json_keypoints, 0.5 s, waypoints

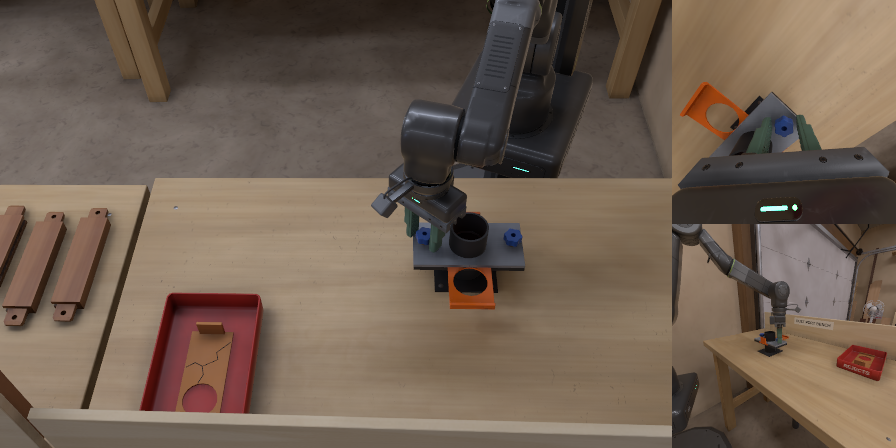R 557 -10 85, 0 0 -100, -30 -95 0, 35. Base. Camera 1215 213 972, -55 -31 -78, -43 90 -6
{"arm": {"points": [557.2, -9.5, 204.7, 565.2, 16.2, 84.6, 548.6, -36.2, 84.9]}, "base": [0.0, 0.0, 0.000]}

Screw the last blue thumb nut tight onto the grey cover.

{"arm": {"points": [557.1, -9.1, 204.8, 559.7, 0.0, 84.7, 554.0, -19.1, 84.8]}, "base": [0.2, -0.4, 0.000]}
